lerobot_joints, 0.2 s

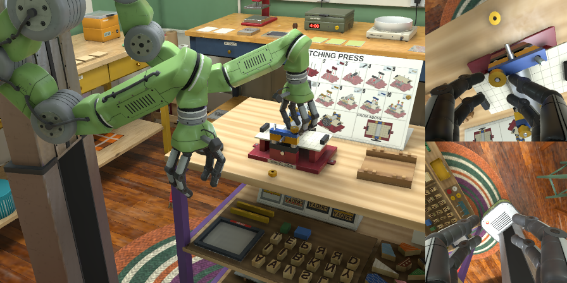R joints -3 -53 83 87 111 158 -115, 342 -192 196, 0 0 -100, -65 -76 0, 48, tips 18 -32 146, 18 32 147, -18 32 146, -18 -32 147. L joints 10 10 25 79 123 139 72, 533 286 135, 8 8 -99, -72 69 0, 35, tips 18 25 147, 18 -25 147, -18 -25 146, -18 25 147. Torso joints 826. Base. Camera 594 -1029 715, -22 87 -43, 97 23 -4
{"right_j1.pos": -3.2, "right_j2.pos": -53.1, "right_j3.pos": 82.5, "right_j4.pos": 86.8, "right_j5.pos": 110.6, "right_j6.pos": 158.0, "right_j7.pos": -115.1, "right_grip.pos": 38, "right_thumb_x.pos": 18.3, "right_thumb_y.pos": -31.7, "right_thumb_z.pos": 146.4, "right_index_x.pos": 18.4, "right_index_y.pos": 31.9, "right_index_z.pos": 146.6, "right_middle_x.pos": -18.4, "right_middle_y.pos": 31.9, "right_middle_z.pos": 146.5, "right_ring_x.pos": -18.4, "right_ring_y.pos": -32.0, "right_ring_z.pos": 146.7, "left_j1.pos": 9.9, "left_j2.pos": 9.6, "left_j3.pos": 24.6, "left_j4.pos": 79.4, "left_j5.pos": 122.9, "left_j6.pos": 139.3, "left_j7.pos": 71.8, "left_grip.pos": 28, "left_thumb_x.pos": 18.1, "left_thumb_y.pos": 25.5, "left_thumb_z.pos": 146.8, "left_index_x.pos": 18.4, "left_index_y.pos": -25.4, "left_index_z.pos": 146.8, "left_middle_x.pos": -18.4, "left_middle_y.pos": -25.1, "left_middle_z.pos": 146.4, "left_ring_x.pos": -18.4, "left_ring_y.pos": 25.3, "left_ring_z.pos": 146.6, "t1.pos": 825.6, "forward.pos": 0.0, "left.pos": 0.0, "turn_left.pos": 0.0}

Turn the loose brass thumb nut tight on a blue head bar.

{"right_j1.pos": -3.2, "right_j2.pos": -53.1, "right_j3.pos": 82.5, "right_j4.pos": 86.8, "right_j5.pos": 110.6, "right_j6.pos": 158.0, "right_j7.pos": -115.1, "right_grip.pos": 38, "right_thumb_x.pos": 18.3, "right_thumb_y.pos": -32.2, "right_thumb_z.pos": 146.3, "right_index_x.pos": 18.4, "right_index_y.pos": 32.0, "right_index_z.pos": 146.5, "right_middle_x.pos": -18.4, "right_middle_y.pos": 31.9, "right_middle_z.pos": 146.4, "right_ring_x.pos": -18.4, "right_ring_y.pos": -31.9, "right_ring_z.pos": 146.6, "left_j1.pos": 9.1, "left_j2.pos": 11.6, "left_j3.pos": 21.9, "left_j4.pos": 80.0, "left_j5.pos": 116.3, "left_j6.pos": 144.2, "left_j7.pos": 96.3, "left_grip.pos": 27, "left_thumb_x.pos": 18.1, "left_thumb_y.pos": 25.3, "left_thumb_z.pos": 146.7, "left_index_x.pos": 18.4, "left_index_y.pos": -26.0, "left_index_z.pos": 146.8, "left_middle_x.pos": -18.4, "left_middle_y.pos": -24.5, "left_middle_z.pos": 146.3, "left_ring_x.pos": -18.4, "left_ring_y.pos": 25.1, "left_ring_z.pos": 146.4, "t1.pos": 825.6, "forward.pos": 0.0, "left.pos": 0.0, "turn_left.pos": 0.0}
